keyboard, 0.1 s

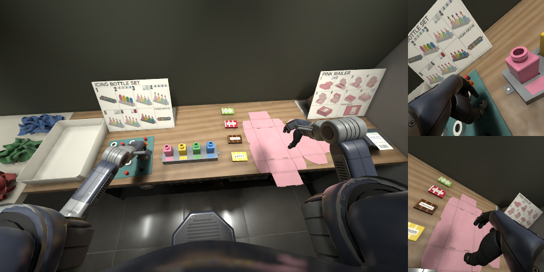R 372 494 335, 0 100 0, 18 0 98, 68, tips 15 5 125, 24 88 125, 6 89 125, -10 41 66, -21 39 60. L -320 661 339, 0 100 0, 11 0 -99, 13, tips 15 -27 125, 16 -66 125, 6 -43 74, -10 -41 66, -21 -39 60. Base. Camera 711, 0 82 57, 100 0 0

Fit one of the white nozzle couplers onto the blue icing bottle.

R> x1 L> f2
